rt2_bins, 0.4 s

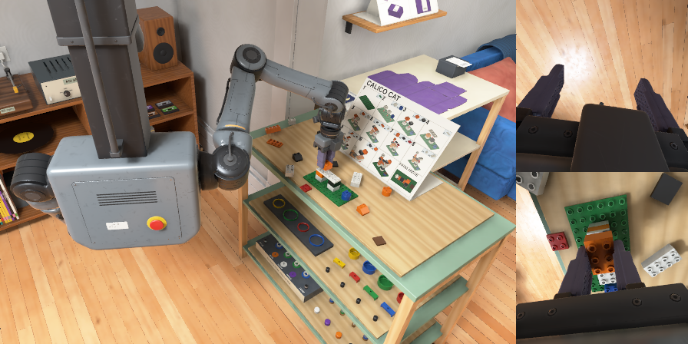R 304 -601 878, 1 0 -100, 48 -88 0, 30. L 534 175 602, 0 0 -100, 0 -100 0, 94. Base. Camera -819 -205 1755, 77 -11 -62, -12 -99 2

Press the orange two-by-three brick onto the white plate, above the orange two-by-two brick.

0 125 127 125 128 127 129 204 128 128 128 128 128 128 0 128 128 128
